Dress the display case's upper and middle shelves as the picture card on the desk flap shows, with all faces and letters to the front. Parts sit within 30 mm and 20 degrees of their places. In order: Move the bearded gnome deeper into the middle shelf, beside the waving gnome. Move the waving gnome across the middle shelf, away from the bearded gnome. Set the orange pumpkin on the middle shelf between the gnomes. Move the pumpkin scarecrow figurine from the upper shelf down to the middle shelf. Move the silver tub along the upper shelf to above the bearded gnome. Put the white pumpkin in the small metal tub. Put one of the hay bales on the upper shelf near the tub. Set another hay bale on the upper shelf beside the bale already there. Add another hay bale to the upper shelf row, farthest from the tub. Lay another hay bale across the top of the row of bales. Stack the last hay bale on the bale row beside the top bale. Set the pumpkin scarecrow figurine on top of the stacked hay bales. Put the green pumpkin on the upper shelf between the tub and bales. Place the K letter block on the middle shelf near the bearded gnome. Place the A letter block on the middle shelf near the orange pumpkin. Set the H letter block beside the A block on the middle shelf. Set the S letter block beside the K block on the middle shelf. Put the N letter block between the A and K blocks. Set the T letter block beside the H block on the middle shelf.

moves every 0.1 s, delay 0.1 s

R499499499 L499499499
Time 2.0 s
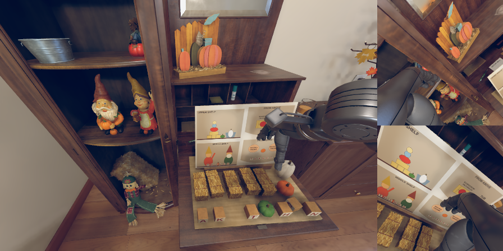C536 R561572318500600500507500600096t515488623i521606624m504606625r487607622l472604602e626554261 L472476326500600500493500400096t515512623i521394624m504394625r487393622l472396602e430485267

R504497495500500498500 L495503500503499499500
R511495488499500496500 L488509501506497496500
R520491480498500494500 L477519503510496494500
R527489473497500493500 L468529505512495493500
R533488467496500493500 L464538506514494493500
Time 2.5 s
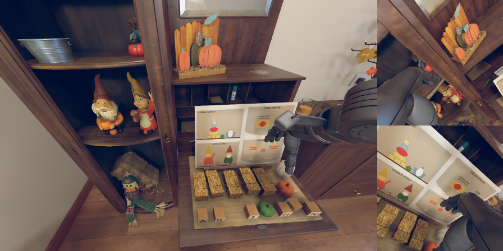C536 R569570311506600498507502600096t515488623i521606624m504606625r487607622l472604602e629552256 L465483328506599512498512401096t515512623i521394624m504394625r487393622l472396602e413491266

R536488465495499494500 L464542506516494493500e435545502
R538488464495498496500 L466543504517494493500e440551502
R539488464496497499500 L467543503517494493500
R540490464498496502500 L467544501517494493500
R540491463500495505500 L468545499517495494500
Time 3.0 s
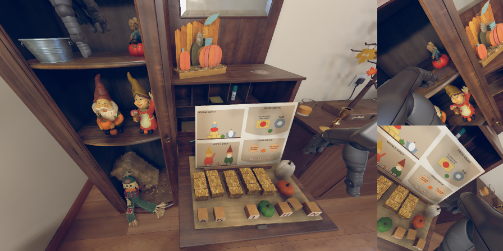C536 R586565296512599492505508600096t515488623i521606624m504606625r487607622l472604602e635551238 L451502332514592537510536407096t515512623i521394624m504394625r487393622l472396602e389509265

R538494465502494506500 L469544499516495494500
R536496468504495506500 L470542498514496495500
R529498474504496506500e491505436 L476535498512497495500
R520499482504497505500 L483525498509498496500
R511499491504497504500 L491514500506498497500
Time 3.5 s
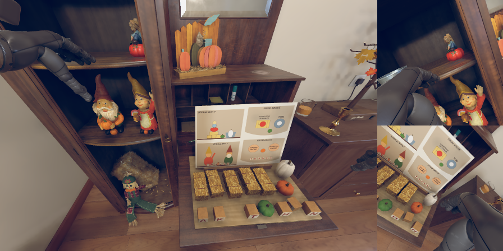C536 R602563281502600497496503600096t515488623i521606624m504606625r487607622l472604602e636553202 L437521333519578560521556420096t515512623i521394624m504394625r487393622l472396602e371533255

L497506501
L500501501
hold
hold
hold
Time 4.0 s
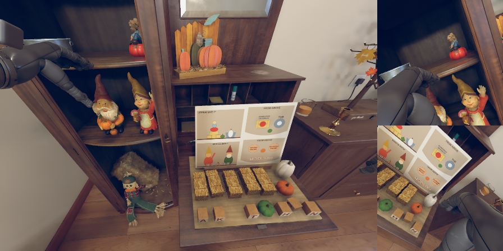C536 R604563279500600500494500600096t515488623i521606624m504606625r487607622l472604602e634554194 L436523332520575563523559422096t515512623i521394624m504394625r487393622l472396602e368538251

hold
L499499500
L499499501
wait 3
B501500502
B504502512
R499499501 B509505530
B514508547
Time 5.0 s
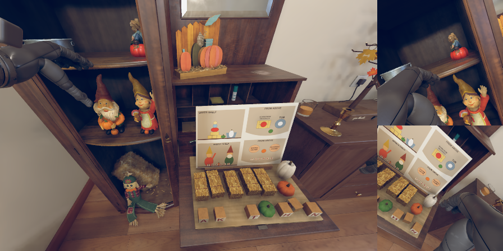C536 R604563280500600500494500600096t515488623i521606624m504606625r487607622l472604602e634555195 L436523333520575563523559422096t515512623i521394624m504394625r487393622l472396602e368538252

B517509556
B518510557
B515509548
B510506533
hold
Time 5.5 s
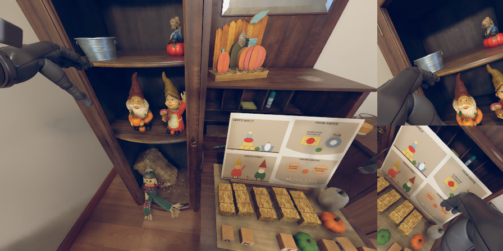C536 R604563279500600500494500600096t515488623i521606624m504606625r487607622l472604602e634554195 L436523333520576563523558422096t515512623i521394624m504394625r487393622l472396602e368537250

hold
hold
hold
hold
hold
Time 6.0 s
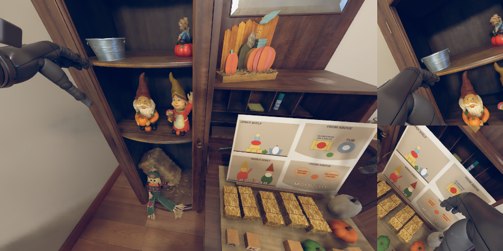C536 R604563280500600500494500600096t515488623i521606624m504606625r487607622l472604602e634554195 L436523333520575563523559422096t515512623i521394624m504394625r487393622l472396602e368538252

hold
hold
hold
hold
Le500508507
Le501511511
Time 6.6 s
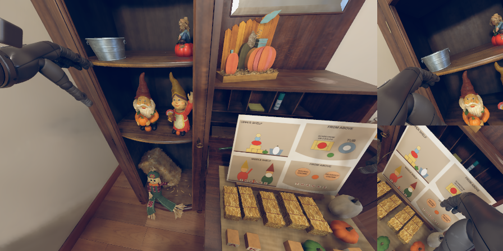C536 R604563280500600500494500600096t515488623i521606624m504606625r487607622l472604602e634554195 L436523333520575563523559422096t515512623i521394624m504394625r487393622l472396602e368537252

Le502511512
Le502511512
Le502513513
Le503513514
Re501503502 Le504513515
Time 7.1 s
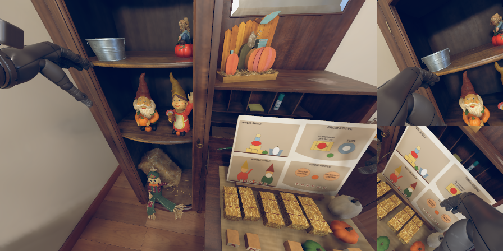C536 R604563280500600500494500600096t515488623i521606624m504606625r487607622l472604602e634555195 L436523333520575563523559422096t515512623i521394624m504394625r487393622l472396602e369544259

Le506514516
Re500498498 Le506515517
Le508517519
Le510518521
Le512520523
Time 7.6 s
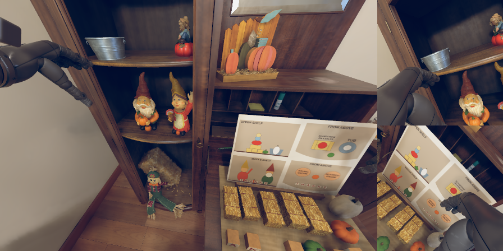C536 R604563279500600500494500600096t515488623i521606624m504606625r487607622l472604602e634554195 L436523333520575563523559422096t515512623i521394624m504394625r487393622l472396602e372550265

Le515521525
Le519521527
Le522523529
Le527523531
Le530522531
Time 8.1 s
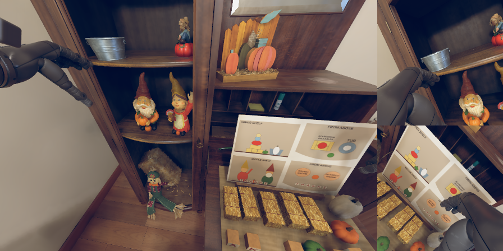C536 R604563280500600500494500600096t515488623i521606624m504606625r487607622l472604602e634554195 L436523333520575563523559422096t515512623i521394624m504394625r487393622l472396602e380561277

Le534521531
Le527515523
hold
hold
hold
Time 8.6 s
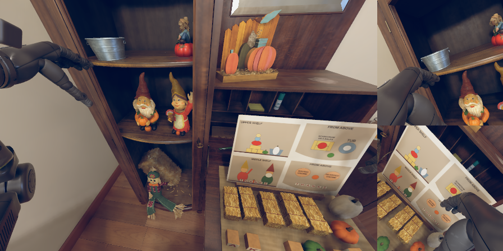C536 R604563280500600500494500600096t515488623i521606624m504606625r487607622l472604602e634554194 L436523333520575563523559422096t515512623i521394624m504394625r487393622l472396602e392569289

Li500499500
Lt500505498i500493497m500497498r500499500
Lt500513493i500485492m500489494r500493496l500497498
Lt500519488i500480487m500483489r500487492l499491494
Lt500518487i500482486m500484488r500485489l498483486
Lt499512490r500485488l498483484
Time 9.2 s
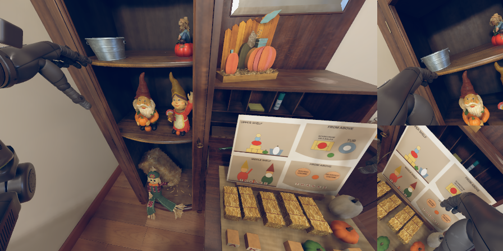C536 R604563280500600500494500600096t515488623i521606624m504606625r487607622l472604602e634554195 L436523333520575563523559422096t515525617i521381618m504383619r487386618l472393600e392569289

Lt500505494i500494494m500492493
Lt500502497r500493494l499495494
hold
L499501501500500498500t500496504i500507505m500505505r500504504l501504504
L498503504500501493500t500490509i500512510m500511510r500511510l502509510e495506494
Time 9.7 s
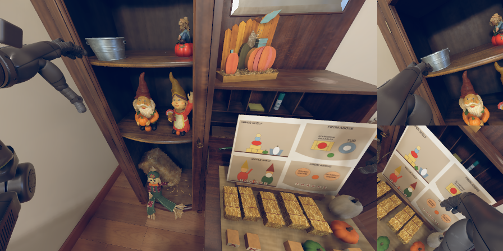C536 R604563280500600500494500600096t515488623i521606624m504606625r487607622l472604602e634554195 L436523333520575563523559422096t515536606i521370607m504370608r487370605l469375584e392569289

L498507511499501487500t500489509i500513510m500512510r500512509l502509509e488511487
L498513519498500482500t500490507i500512508m500512509r500512509l501508508e486515483
L499518526498500480500t500493504m500506504r500505504l501504504e494522487
L499521530497500479500m500505502r500505503l500504504
L500521532496499479500t500496502m500502501
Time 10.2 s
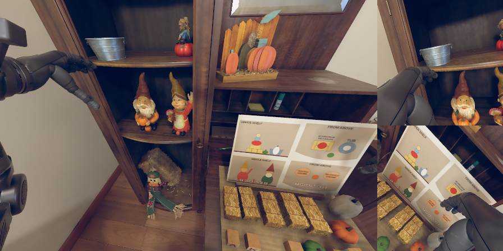C536 R604563280500600500494500600096t515488623i521606624m504606625r487607622l472604602e634554195 L436528339536571561535551421096t515523617i521387620m504385621r487385617l472387596e388575284

L501521531496499479500t500498501i500503501m500503501r500502501
L501519530497499480500t500506496i500500501m500501500
L501518531497499480500t500501500i500499500
L501514529497499482500t500493503i500503501m500502501
L501510525498500485500t500500499i500500499m500499500
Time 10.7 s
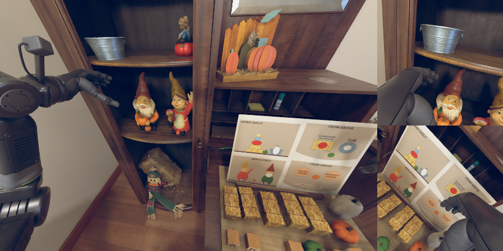C536 R604563279500600500494500600096t515488623i521606624m504606625r487607622l472604602e634554195 L438538356560556557551528419096t515522618i521388621m504388622r487387618l472390598e397590284

L501506517499500490500t500498501i500499500
Li500498499
Lt502499501
L499499499t500499500
hold
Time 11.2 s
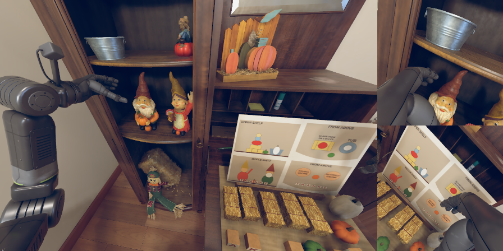C536 R604563279500600500494500600096t515488623i521606624m504606625r487607622l472604602e634554194 L438540362566550556554521418096t515518620i521389621m504388622r487387618l472390598e399592285

Lt499500500
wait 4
L500502510500500495500
L501505522500500489500
L503509536500501483500
L504509544500502480500
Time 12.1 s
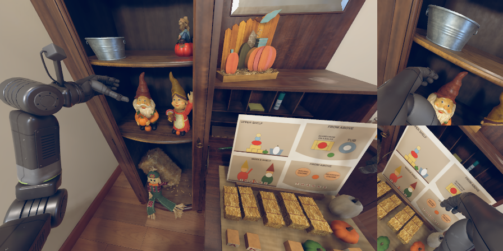C536 R604563279500600500494500600096t515488623i521606624m504606625r487607622l472604602e634554195 L439541366569546556555518418096t515518620i521389621m504388622r487387618l472390598e402594286

L507509548502502479500
L509508548504502479500
L510509545506502480500
L509510540507503481500
L507511527507503485500
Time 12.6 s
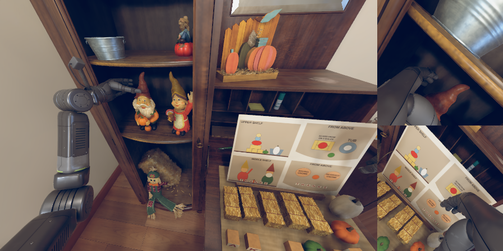C536 R604563279500600500494500600096t515488623i521606624m504606625r487607622l472604602e634554194 L443544388582518554554502416096t515518620i521389621m504388622r487387618l472390598e415598291

L503510515506502489500
L500506505
hold
hold
L499499499500500499500
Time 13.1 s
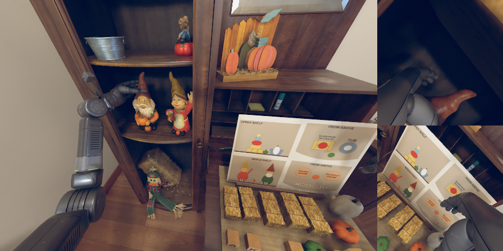C536 R604563279500600500494500600096t515488623i521606624m504606625r487607622l472604602e634554194 L445548396586501552552500414096t515518620i521389621m504388622r487387618l472390598e422601291

hold
L499505499
L499514498
L500522498500501500500
L500526499
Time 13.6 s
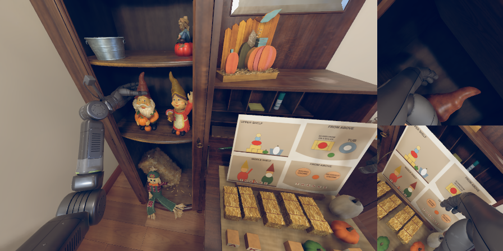C536 R604563279500600500494500600096t515488623i521606624m504606625r487607622l472604602e634554194 L445551395586500552552500414096t515518620i521389621m504388622r487387618l472390598e422603290

L499526499
L499524499
L499520499
L499517499
L499512499
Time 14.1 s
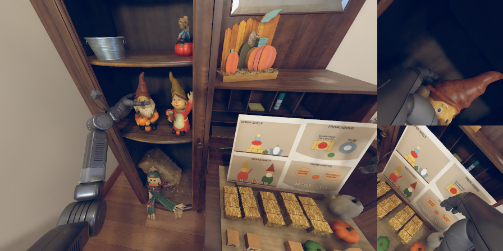C536 R604563279500600500494500600096t515488623i521606624m504606625r487607622l472604602e634554194 L445564395586500551551500414096t515518620i521389621m504388622r487387618l472390598e422609285

hold
hold
hold
Lt500497502i500501501m500502502r500503502l500502501
Lt500492504i500506504m500508504r500509503l500507505
Lt500488504i500510505m500512503r500513503l501510506
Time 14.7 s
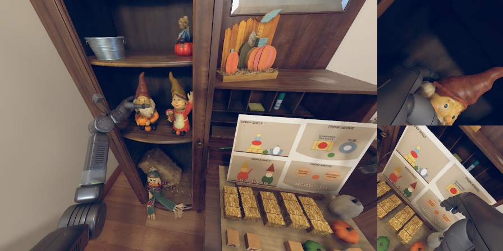C536 R604563279500600500494500600096t515488623i521606624m504606625r487607622l472604602e634554194 L445566395586500551551500414096t515517621i521389621m504389623r488389620l472391599e422610284

Lt500487503i500513504m500513502r500511501l501509506
Lt500491501i500511501m500511500r500510500l501507504
Lt500497500i500510500m500512500r500512500
Li500510500m500511500r500513500l500507503
Lt500497500i500512500m500512500r500512500l500510503
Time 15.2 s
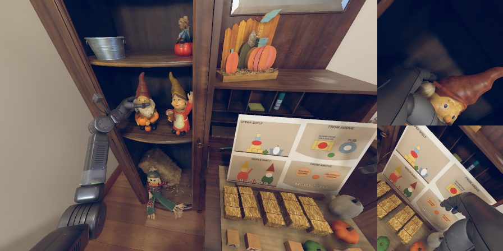C536 R604563279500600500494500600096t515488623i521606624m504606625r487607622l472604602e634554194 L445566395586500551551500414080t515503624i521407625m504409625r488409621l473403606e422610284

Lt500491500i500511500m500505500r500499500l500510502
L499499499t500498501i500498500m500499500r500501500l500506501
Lt500483501i500502500m500502499r500502500
Lt501469500i500511500m500507499
Lt501459496i500519498m500511498r500505500
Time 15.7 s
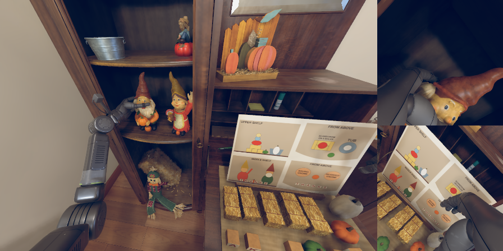C536 R604563279500600500494500600096t515488623i521606624m504606625r487607622l472604602e634554194 L445566395586500551551500414072t516500625i521413626m504413625r487412622l473414609e422610284

Lm500512498r500506500l500501500
L499498499t500462496i500520498m500514498l500503500
L499495499m500515498r501507500
L499491499
L499488499t499463496l499503501
L499487498
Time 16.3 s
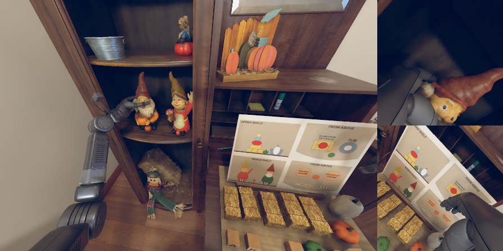C536 R604563279500600500494500600096t515488623i521606624m504606625r487607622l472604602e634554194 L445564395586500551551499414068t515497625i520415625m504413625r487411622l473416609e422609285

hold
L499494498l499501500
hold
hold
hold
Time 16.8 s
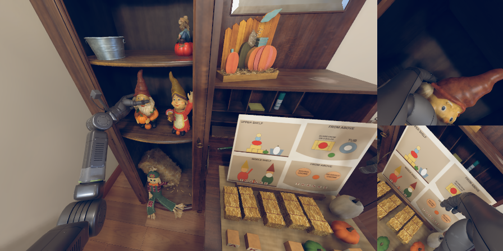C536 R604563279500600500494500600096t515488623i521606624m504606625r487607622l472604602e634554194 L445562395586500551551500414068t514497625i520415625m504413625r487411622l473416609e422608285

hold
hold
hold
L499497498
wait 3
L505494505500502501500
L511490513499504502500
L522489522499505502500
L530494529499505502500
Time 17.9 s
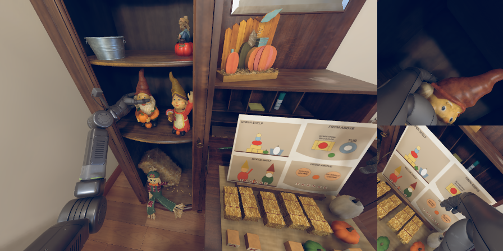C536 R604563279500600500494500600096t515488623i521606624m504606625r487607622l472604602e634554194 L448560398588502548548500412068t514498625i520415625m504413625r487411622l473416609e424603290

L537497531500506500500
L540498530501506498500t503463496r500507500l498502500
L544498527501506499500
L546498524500506501500
L548496519499505503500
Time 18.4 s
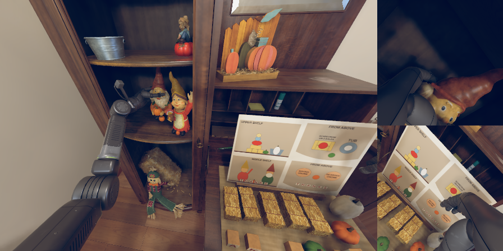C536 R604563279500600500494500600096t515488623i521606624m504606625r487607622l472604602e634554194 L467560413592501539539500408068t515498625i519415625m503413625r487411622l472417609e435590300

L549497513498505503500
L545499507500505500500
L538503503501504497500
L523508500501502496500
L510510499i502519499l498500500
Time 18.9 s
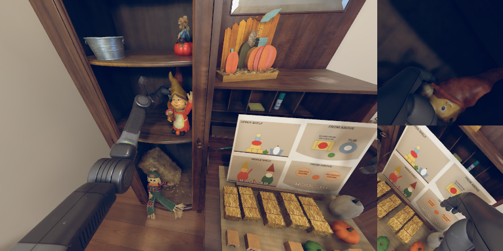C536 R603563279500600500494500600096t515488623i521606624m504606625r487607622l472604602e633554194 L489561418595501531531500405068t515498625i519415625m503413625r487411622l472417609e446583304

L501511499
L500509499
L500504498
L499503498
hold
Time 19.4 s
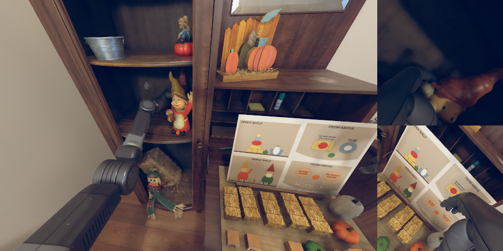C536 R603563279500600500494500600096t515488623i521606624m504606625r487607622l472604602e634554194 L491565418595500531531500405068t516497625i520415626m504413625r487411622l473416609e447584304

Lt499463496i501519498
hold
L498498499
hold
hold
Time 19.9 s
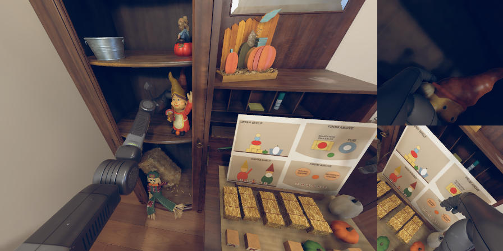C536 R603563279500600500494500600096t515488623i521606624m504606625r487607622l472604602e633554194 L491565418595500530530500405068t517498625i521415626m504414625r487411622l473417609e447584304

hold
hold
L499500499t498474498i501513499m500510498r501505500l498500500
L499501499t499492500i500504500m500503500r500501500l499500500
L498503499t500501500i500499500m500499500r500499500l500499500
Lt500501500i500499500m500499500r500499500l500498500
